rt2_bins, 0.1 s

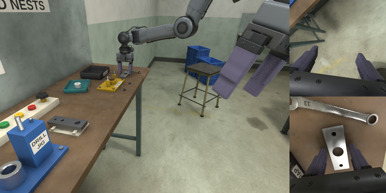R 286 -648 17, 3 3 -100, -72 69 0, 56. L 426 128 250, 21 -22 -95, -98 -2 -21, 94. Camera 703 264 364, -47 -76 -46, -86 52 2

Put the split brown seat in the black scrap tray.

0 128 128 140 125 126 112 104 128 128 128 128 128 128 0
